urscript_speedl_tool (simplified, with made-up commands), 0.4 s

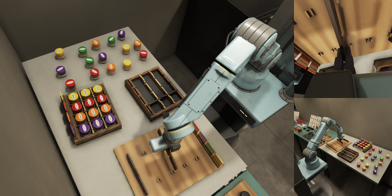R 150 784 289, -1 100 0, -93 -1 -37, 5. Base. Camera 861, 8 84 54, 100 -9 0

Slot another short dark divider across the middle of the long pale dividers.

speedl(in_tool([-0.233, -0.064, -0.051, -0.04, -0.11, 1.20]), a=5)
rq_move(255)
set_base([0.000, 0.000, 0.000])
